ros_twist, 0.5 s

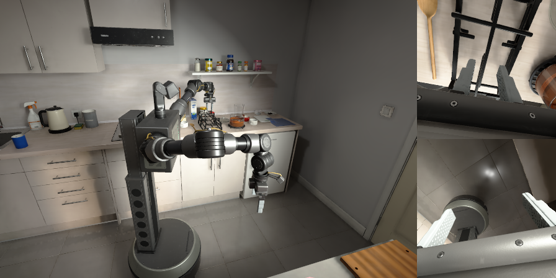R 564 -386 997, 0 0 -100, 0 -100 0, 110. L 325 838 1092, 0 -1 -100, 96 29 0, 36. Base. Camera 350 -1119 1618, -1 92 -40, 100 2 1

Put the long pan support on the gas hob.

right_twist: {linear: {x: 0.000, y: 0.000, z: 0.000}, angular: {x: 0.00, y: 0.00, z: 0.00}}
right_gripper: {position: 0.110}
left_twist: {linear: {x: -0.002, y: 0.003, z: -0.091}, angular: {x: 0.02, y: 0.00, z: 0.00}}
left_gripper: {position: 0.036}
cmd_vel: {linear: {x: 0.000, y: 0.000}, angular: {z: 0.000}}
